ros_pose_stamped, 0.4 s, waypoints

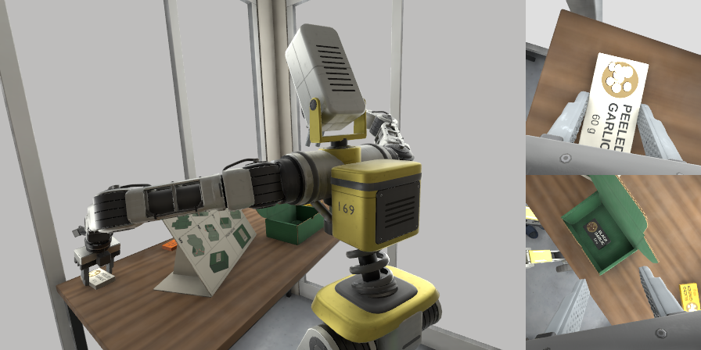R 480 -270 371, 0 38 -93, 100 1 0, 60. L 484 614 18, 33 18 -93, 47 -88 0, 57. Base. Camera -431 459 438, 88 -45 -17, -46 -88 -7
right_pose: {position: {x: 0.4802, y: -0.2697, z: 0.3710}, orientation: {x: -0.692, y: -0.696, z: -0.137, w: 0.135}}
right_gripper: {position: 0.0602}
left_pose: {position: {x: 0.4841, y: 0.6143, z: 0.0176}, orientation: {x: -0.952, y: -0.240, z: -0.184, w: 0.048}}
left_gripper: {position: 0.0573}
base: {forward: 0.0000, left: 0.0000, turn_left: 0.000}

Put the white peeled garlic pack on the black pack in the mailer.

right_pose: {position: {x: 0.4798, y: -0.2705, z: 0.3709}, orientation: {x: -0.692, y: -0.697, z: -0.136, w: 0.135}}
left_pose: {position: {x: 0.4852, y: 0.6124, z: 0.0550}, orientation: {x: -0.951, y: -0.238, z: -0.190, w: 0.050}}
left_gripper: {position: 0.0555}
